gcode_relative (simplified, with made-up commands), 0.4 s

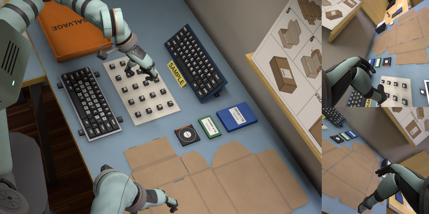R 445 -260 202, 0 0 -100, 100 0 0, 81, tips 13 -10 103, 18 89 104, 3 90 105. L 527 169 178, 0 0 -100, -83 55 0, 23, tips 13 -12 92, 15 -58 92, 5 -37 63. Base. Camera 238 -795 1393, 21 56 -80, 96 -26 7

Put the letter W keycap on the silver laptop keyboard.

T2 G91 G1 X-2.5 Y-6.4 Z-36.2 A0.1 B0.1 C-16.2 S15.5
T2 M100 (thumb) 0.2 -0.9 -0.2
